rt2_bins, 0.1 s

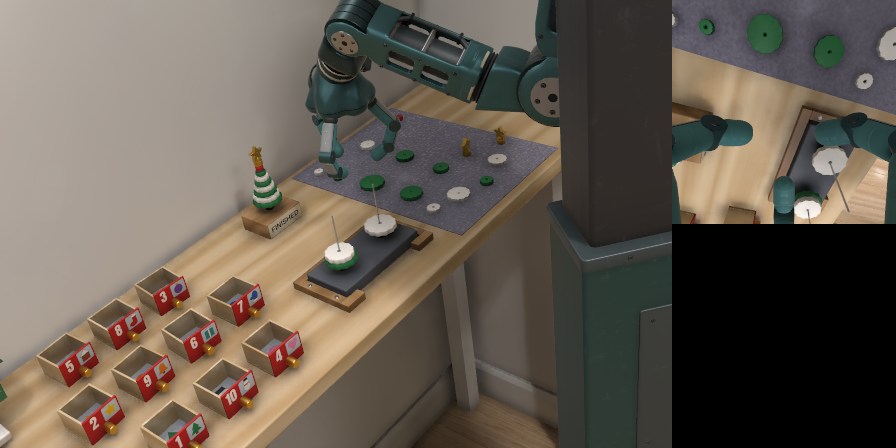R 288 295 952, -1 0 -100, -88 -47 0, 56, tips 0 -36 141, 31 18 141, -31 18 141. Base. Camera -827 353 1592, 83 -1 -55, -13 -98 -17

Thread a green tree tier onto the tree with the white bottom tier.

0 143 123 116 128 128 130 159 128 128 128 128 128 128 128 128 128 128 128 128
